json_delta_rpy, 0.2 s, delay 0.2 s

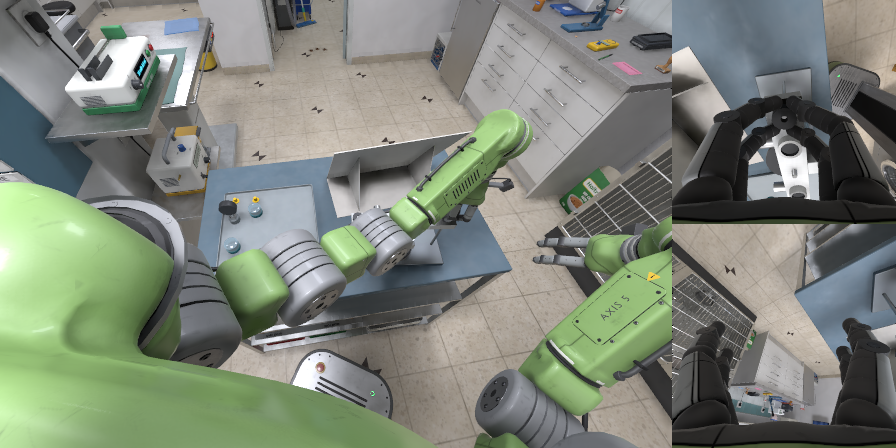R 493 -351 280, 41 -15 -90, 3 99 -15, 126, tips 18 -74 147, 18 74 147, -18 74 147, -18 -74 147. L 586 -102 194, 0 0 -100, -97 -26 0, 3, tips 19 9 146, 18 -10 145, -18 -11 146, -18 11 146. Base. Head 23 57. Camera 98 26 762, 50 21 -84, 39 -92 0

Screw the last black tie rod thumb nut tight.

{"left": {"position": {"x": 0.1, "y": 0.0, "z": 0.9}, "rotation": {"roll": -0.1, "pitch": 0.3, "yaw": -21.1}, "grip": 0.00}}
